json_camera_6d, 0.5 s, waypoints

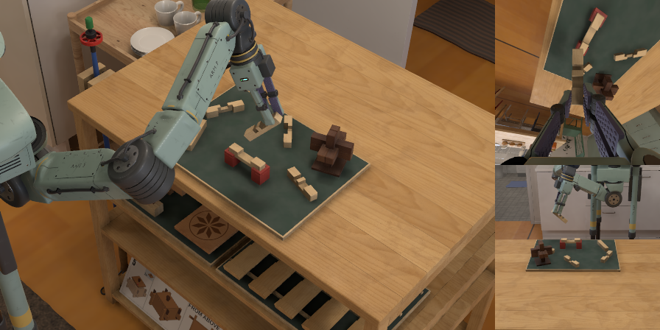R 47 -111 1761, 35 74 57, 27 -66 70, 19. Base. Camera 1380, 1 -71 -70
{"arm": {"position": [0.047, -0.111, 1.761], "rotation": [-0.896, 0.089, 0.436, 0.273, -0.663, 0.697], "gripper": 0.019}, "base": [0.000, 0.000, 0.000]}

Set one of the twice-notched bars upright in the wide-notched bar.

{"arm": {"position": [0.031, -0.140, 1.769], "rotation": [-0.709, 0.621, 0.336, -0.265, -0.675, 0.688], "gripper": 0.010}, "base": [0.000, 0.000, 0.000]}
